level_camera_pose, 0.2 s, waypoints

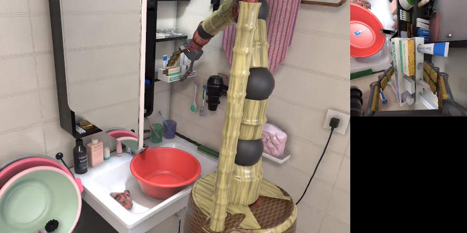R 36 419 1515, -42 82 39, -60 -58 55, 87. Camera 971, 3 40 92, 100 -6 0
R509605629458582539440442555087

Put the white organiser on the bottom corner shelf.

R511604639458581541441442556078
